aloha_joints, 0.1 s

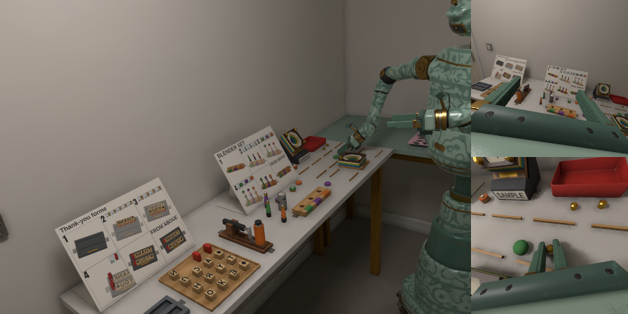R joints 8 81 -72 92 -27 -44 -23, 312 -593 18, 68 -35 -64, -45 -89 0, 15. L joints 52 77 -56 136 14 -23 -108, 466 193 434, 79 -60 -7, -61 -79 -11, 110. Torso joints 470. Base. Camera 1123 1280 837, -11 -92 -37, -98 16 -12
[0.906, 1.351, -0.976, 2.374, 0.241, -0.395, -1.888, 1.00, 0.142, 1.409, -1.252, 1.604, -0.468, -0.774, -0.404, 0.13, 0.470, 0.000, 0.000, 0.000]

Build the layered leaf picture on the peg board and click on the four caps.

[0.905, 1.351, -0.976, 2.374, 0.241, -0.395, -1.888, 1.00, 0.142, 1.423, -1.251, 1.620, -0.460, -0.776, -0.407, 0.00, 0.470, 0.000, 0.000, 0.000]
